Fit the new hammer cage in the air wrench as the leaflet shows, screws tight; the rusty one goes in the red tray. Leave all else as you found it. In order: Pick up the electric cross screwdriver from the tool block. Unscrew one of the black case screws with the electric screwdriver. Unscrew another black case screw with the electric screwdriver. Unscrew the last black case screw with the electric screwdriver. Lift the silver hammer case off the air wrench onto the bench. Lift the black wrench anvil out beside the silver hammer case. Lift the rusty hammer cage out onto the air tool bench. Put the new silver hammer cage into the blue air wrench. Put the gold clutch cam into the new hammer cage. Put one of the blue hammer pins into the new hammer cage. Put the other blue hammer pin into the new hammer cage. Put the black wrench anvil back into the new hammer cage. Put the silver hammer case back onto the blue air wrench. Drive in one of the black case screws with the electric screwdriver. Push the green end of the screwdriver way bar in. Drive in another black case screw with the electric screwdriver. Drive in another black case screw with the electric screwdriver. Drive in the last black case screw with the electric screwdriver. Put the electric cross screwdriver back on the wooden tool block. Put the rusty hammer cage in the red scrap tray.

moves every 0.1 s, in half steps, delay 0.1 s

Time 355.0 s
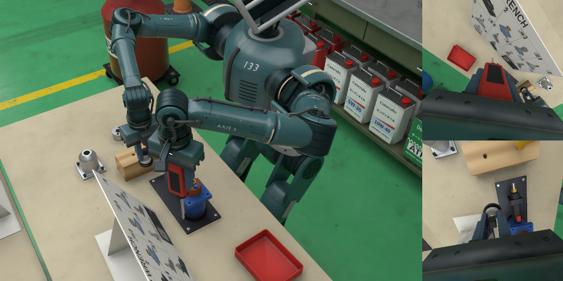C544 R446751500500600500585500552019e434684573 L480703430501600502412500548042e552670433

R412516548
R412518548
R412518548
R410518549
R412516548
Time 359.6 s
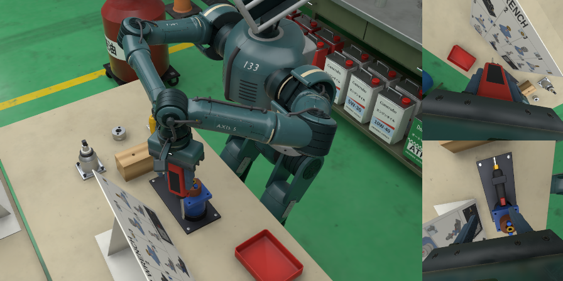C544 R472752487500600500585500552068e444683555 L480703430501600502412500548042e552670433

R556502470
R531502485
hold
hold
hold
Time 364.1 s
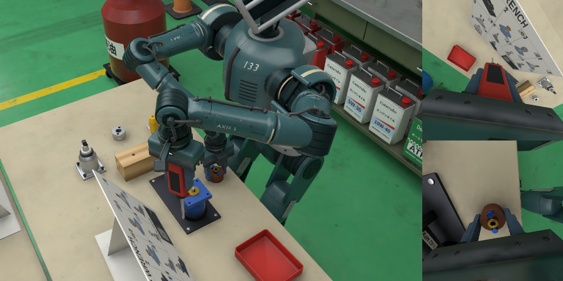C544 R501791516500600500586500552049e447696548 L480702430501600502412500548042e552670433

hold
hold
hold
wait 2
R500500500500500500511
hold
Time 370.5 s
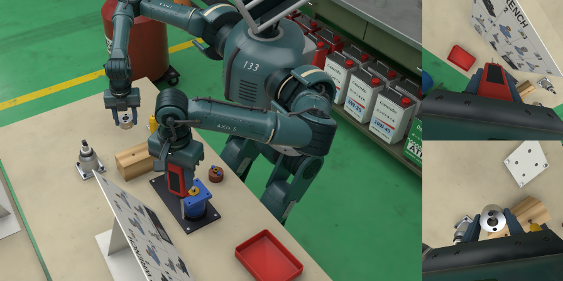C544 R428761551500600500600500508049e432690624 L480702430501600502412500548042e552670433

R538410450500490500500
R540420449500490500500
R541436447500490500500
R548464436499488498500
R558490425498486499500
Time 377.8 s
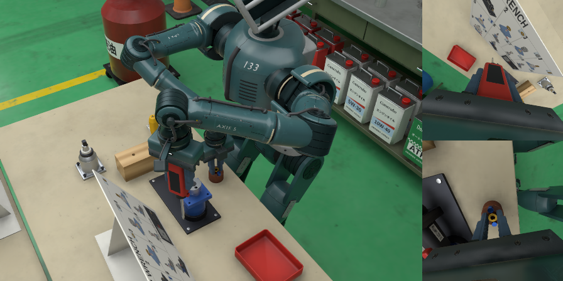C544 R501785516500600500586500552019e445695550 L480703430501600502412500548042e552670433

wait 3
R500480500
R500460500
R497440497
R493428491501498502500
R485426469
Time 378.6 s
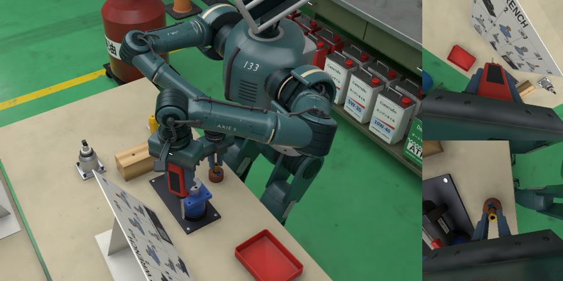C544 R501777516500600500586500552018e444691552 L480703430501600502412500548042e552670433

R476428446
R468436432500502500500
R464442425
R463446421
R463450421
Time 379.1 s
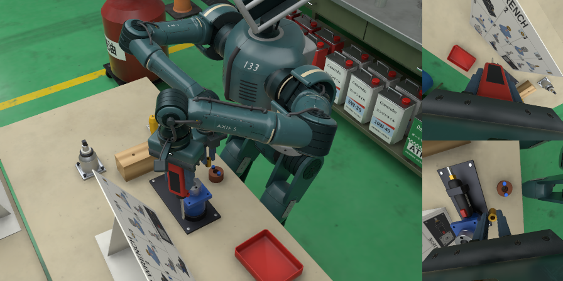C544 R494758501500600500586500552018e445683554 L480703430501600502412500548042e552670433

R463466421
R465484423
R475506443
R484518467
R492516486
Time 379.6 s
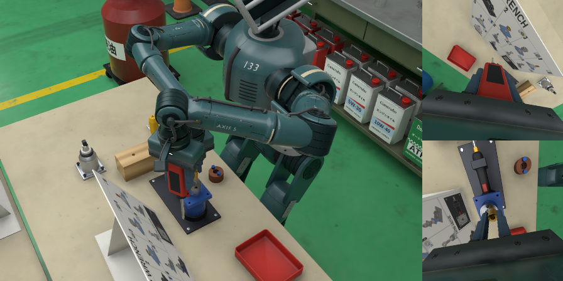C544 R485751482501600500585499552018e450685547 L480703429501600502412500548042e552670433

hold
hold
hold
hold
R500502500
R500504500
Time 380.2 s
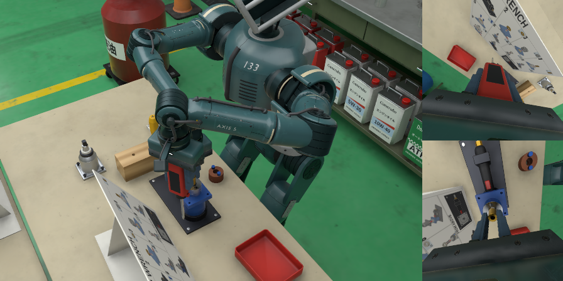C544 R484753480500600500585500552018e451687546 L480703430501600502412500548042e552670433

R501506502
R501508502
R500510500
R500500500
hold
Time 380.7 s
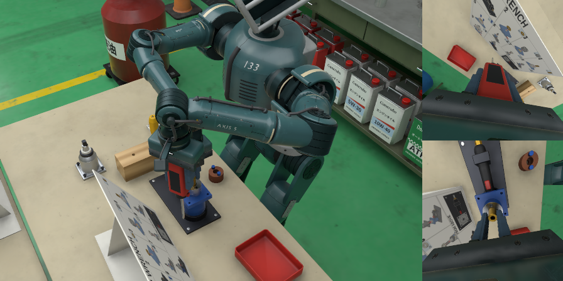C544 R484754480500600499586500552018e451687546 L480702430501600502412500548042e552670433

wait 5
R500500500
R500502500
R500504500
hold
R500506500
hold
R500504500
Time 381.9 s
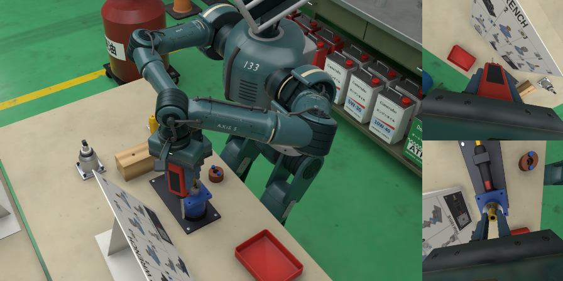C544 R484754480500600500585500552018e451687546 L480702430501600502412500548042e552670433

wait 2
R498504501
hold
R499504502
R501504504
hold
R502504501
R502504499
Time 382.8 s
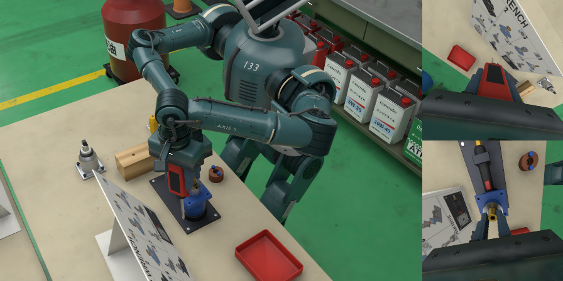C544 R484754480500600499585500552018e450687546 L480703430501600502412500548042e552670433

hold
R501504498
R501504496
hold
R498502501
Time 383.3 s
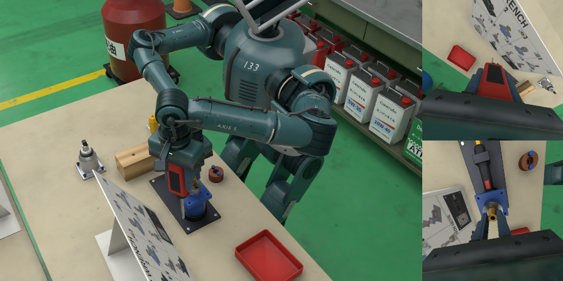C544 R484755479500600500585500552018e451687546 L480703430501600502412500548042e552670433

hold
R498502501
R498504501
R500504500
R500504500
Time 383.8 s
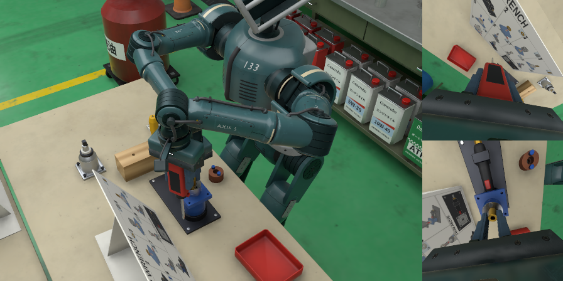C544 R484755479501600499585500552018e451688546 L480702430501600502412500548042e552670433

R500504500
R500504500
R501504502
R501504502499502498500
R500504500
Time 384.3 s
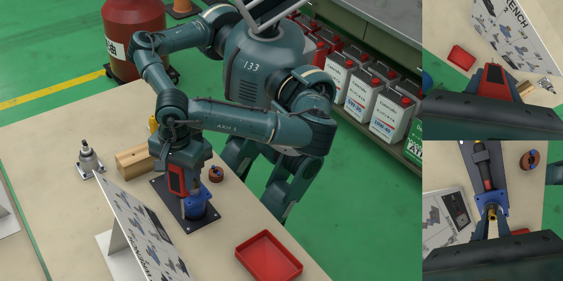C544 R484756479500600499586500552018e451688545 L480703430501600502412500548042e552670433

R500504500
R500504500
R502504499
R502504499
hold
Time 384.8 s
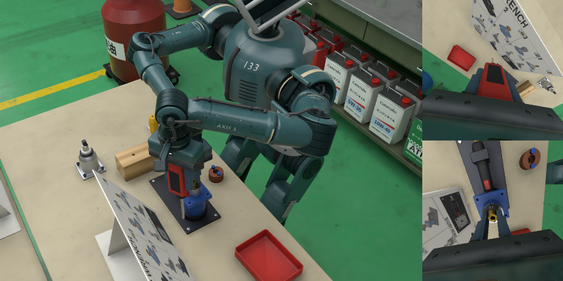C544 R484758479501600499586499551018e450689545 L480703430501600502412500548042e552670433

R500504500
hold
R501504502
R501504502
R500504500
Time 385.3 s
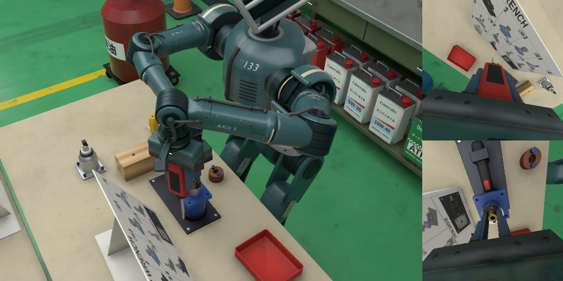C544 R484758479501600499586500551018e450689545 L480703430501600502412500548042e552670433

R500506500
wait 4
R500504500500498500500
R500500500500500500500
hold
hold
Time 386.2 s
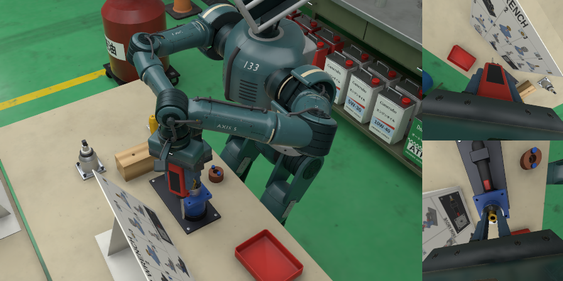C544 R484759479501600499586499551018e450690545 L480703430501600502412500548042e552670433

hold
hold
R500500500500500500511
hold
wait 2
R500494500
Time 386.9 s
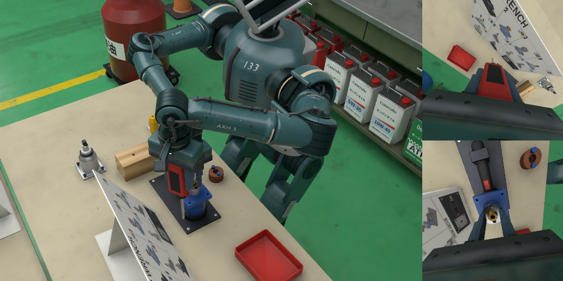C544 R484759479501600499586499551029e450690545 L480703430501600502412500548042e552670433

R501472502
R503452510500500500496
R508454529
R516472549
R524502570
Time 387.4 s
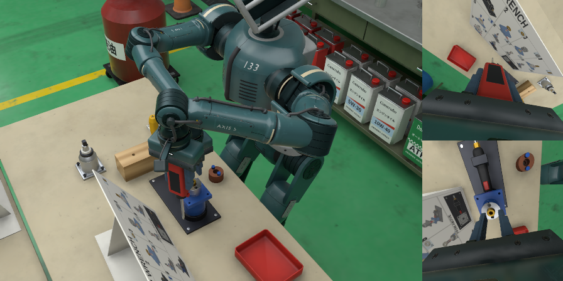C544 R485751482501600499586499551025e449685548 L480703430501600502412500548042e552670433

R527528580
R526550578502498501500
R525564572
R524568568
R524568568
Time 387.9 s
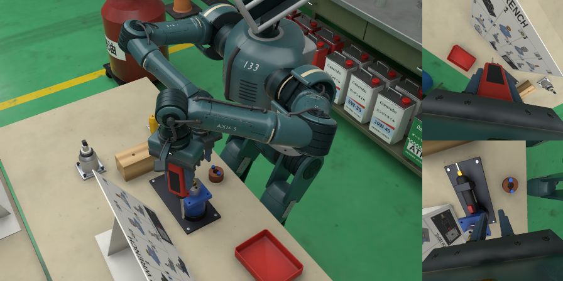C544 R492760502500600500585500552025e443685555 L480703430501600502412500548042e552670433

R524568568
R522564562
R518554549e497520497
R512540534e504514493
R507522517
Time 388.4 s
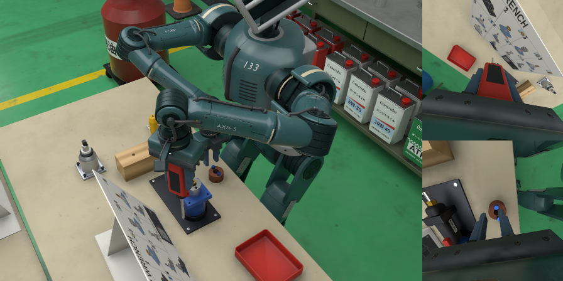C544 R497777518500600500586500552025e441691556 L480702430501600502412500548042e552670433

hold
hold
R500502500
R500518500500498500500
R500532500
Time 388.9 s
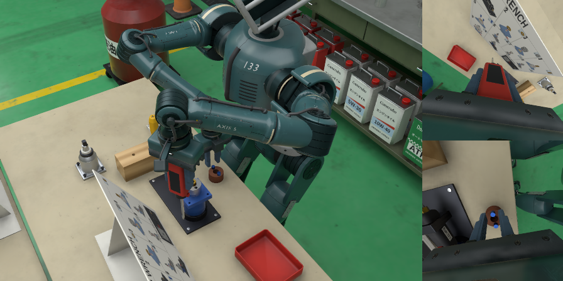C544 R498781520500600500585500552025e441693555 L480702430501600502412500548042e552670433

R500524500
R499510498
hold
hold
R501500502500500500475
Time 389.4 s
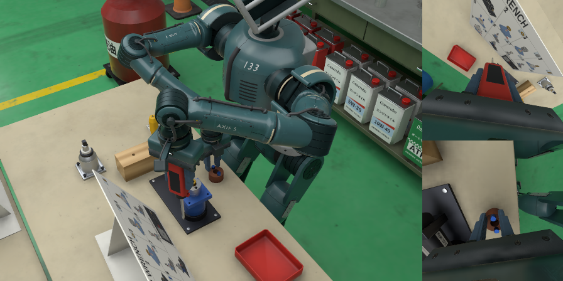C544 R498785520500600500585500553025e442696554 L480703430501600502412500548042e552670433

hold
hold
hold
hold
hold
R500480500
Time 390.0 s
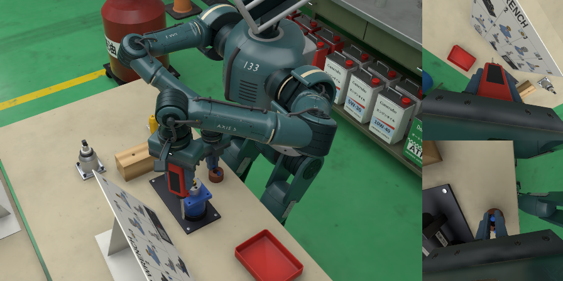C544 R498785520500600500585500553010e442696554 L480703430501600502412500548042e552670433

R499456498
R496434495
R493422490
R482420466
R472428439
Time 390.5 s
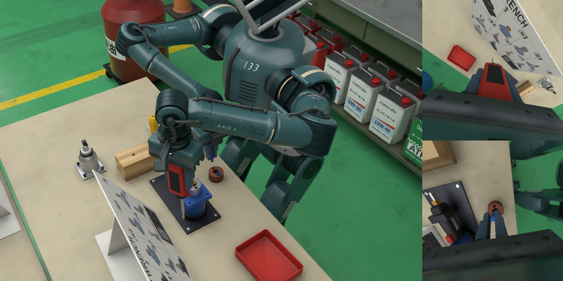C544 R497770518500600500585500553010e441688558 L480703430501600502412500548042e552670433

R463436423
R462442417
R461444415501502502500
R462448417
R463464421
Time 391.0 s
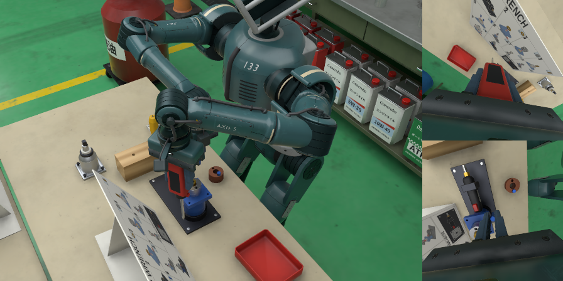C544 R487753497500600501585499552010e443683556 L480703430501600502412500548042e552670433

R468484430498500501500
R479512454
R490532478
R496526493
R502510499
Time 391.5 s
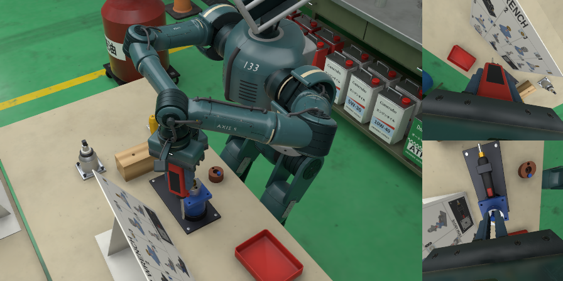C544 R481753484500600500585500552010e447686550 L480703430501600502412500548042e552670433

hold
hold
hold
R500502500
R500504500
R500506500
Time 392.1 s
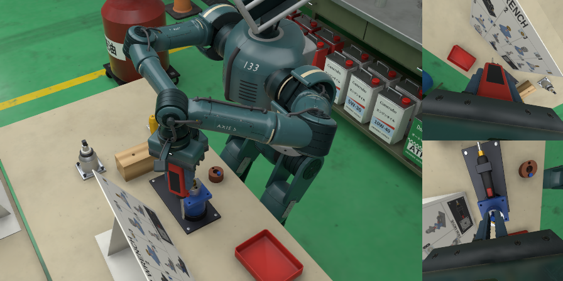C544 R481754484500600500585500552010e447686550 L480703430501600502412500548042e552670433

R500508500
R500510500
R500510500
R500508500
R502508499
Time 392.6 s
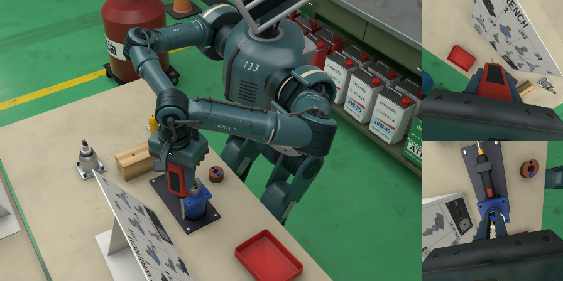C544 R481756484500600500585500552010e447688549 L480703430501600502412500548042e552670433

R502510499
R501510502
R501508502
R500508500
R500506500
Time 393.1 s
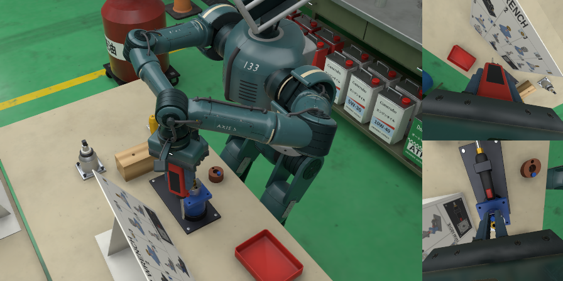C544 R481759484500600500586500552010e447689549 L480703430501600502412500548042e552670433

hold
hold
R500500500
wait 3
R500500500500500500511
hold
hold
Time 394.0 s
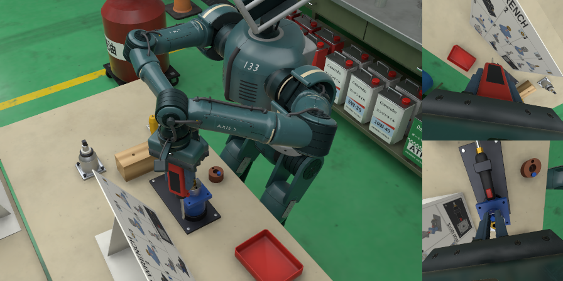C544 R481759484500600500585500552015e447689549 L480703430501600502412500548042e552670433

hold
R501490502
R501468504
R508456512500500500503
R525468530
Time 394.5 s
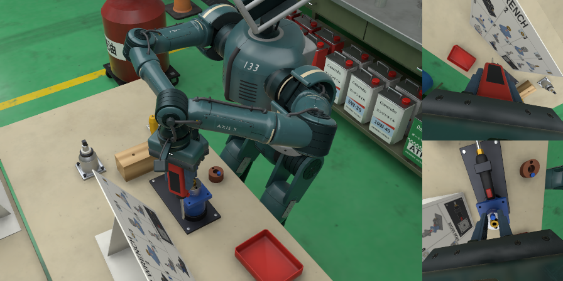C544 R481756484500600500585500552021e447687549 L480703430501600502412500548042e552670433

R538494547
R548528557
R549556561
R548570559
R545574556499500498500
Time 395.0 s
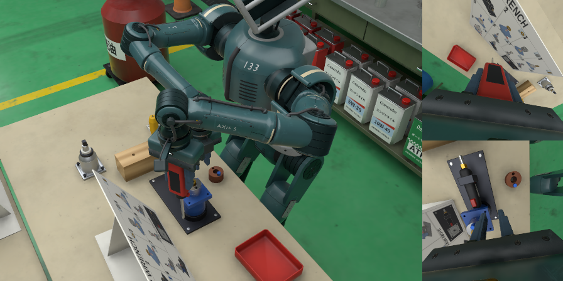C544 R492758497500600500585500552024e445685552 L480703430501600502412500548042e552670433

R545578556
R541572551
R534558538
R522540525500498500500
R510520512
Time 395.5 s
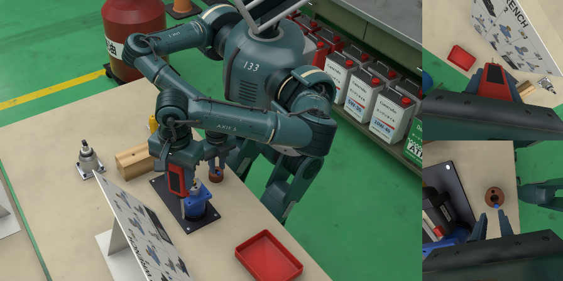C544 R502778510500600500586500552024e446693549 L480703430501600502412500548042e552670433

hold
hold
R500518500e505502495
R500532500e504514493
R500524500e501514496
